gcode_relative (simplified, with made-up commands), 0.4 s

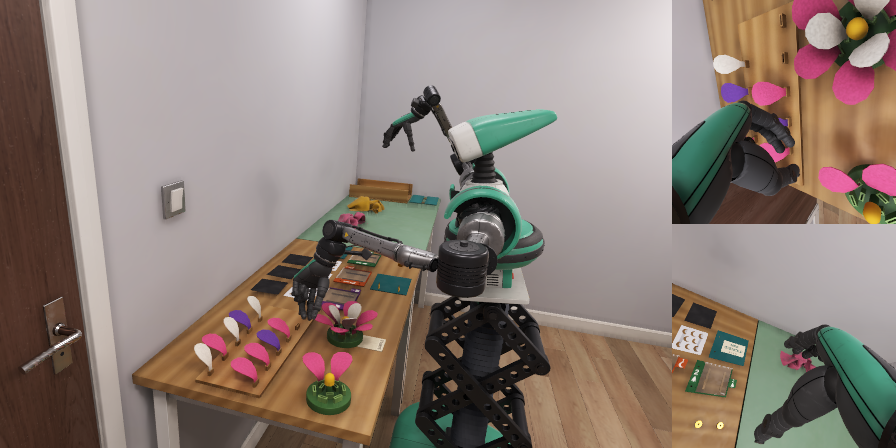R 352 -357 481, 1 0 -100, 96 -29 1, 96, tips 15 -12 123, 21 106 124, 4 106 125, -13 107 122, -28 104 102. L 428 415 143, -6 61 -79, -67 56 48, 21, tips 15 -29 125, 24 -64 125, 6 -65 126, -10 -40 66, -22 -39 59. Base. Camera 112 1362 695, 25 -92 -30, -96 -28 5

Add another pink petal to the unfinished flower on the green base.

T2 G91 G1 X99.3 Y-41.2 Z0.3 A-1.6 B-2.3 C32.0 S20.8
